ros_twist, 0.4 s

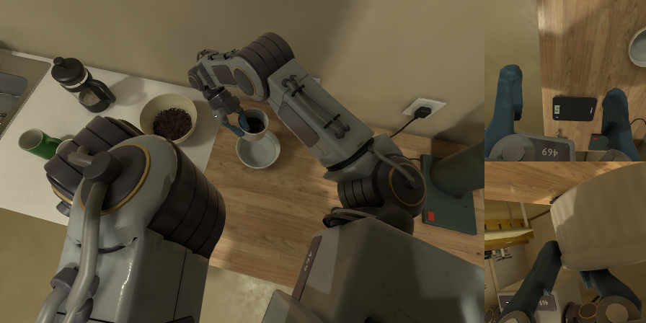R 328 -341 199, -79 28 -55, -33 -94 0, 4. L 306 -60 438, 0 0 -100, 0 -100 0, 72. Base. Camera 185 -50 788, 16 -32 -93, -90 -44 0

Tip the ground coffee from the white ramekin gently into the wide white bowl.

right_twist: {linear: {x: 0.003, y: -0.004, z: -0.074}, angular: {x: 0.01, y: -0.02, z: -0.03}}
right_gripper: {position: 0.000}
left_twist: {linear: {x: 0.000, y: 0.000, z: 0.000}, angular: {x: 0.00, y: 0.00, z: 0.00}}
left_gripper: {position: 0.072}
cmd_vel: {linear: {x: 0.000, y: 0.000}, angular: {z: 0.000}}
